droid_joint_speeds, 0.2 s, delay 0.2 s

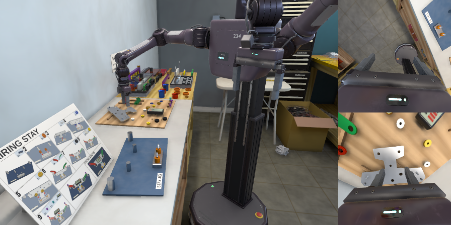R joints 93 86 -117 76 -66 6 -89, 362 -601 946, 0 1 -100, 16 99 1, 56. L joints -25 138 34 104 -76 40 134, 460 302 1248, 0 0 -100, 0 -100 0, 110. Torso joints 851. Base. Camera 1055 594 1441, -61 -69 -39, -74 67 -2

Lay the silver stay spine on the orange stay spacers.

[-0.02, -0.02, -0.01, -0.06, 0.02, 0.03, -0.04, 0.49, 0.00, 0.00, 0.00, 0.00, 0.00, 0.00, 0.00, 0.00, 0.000, 0.000, 0.000, 0.00]
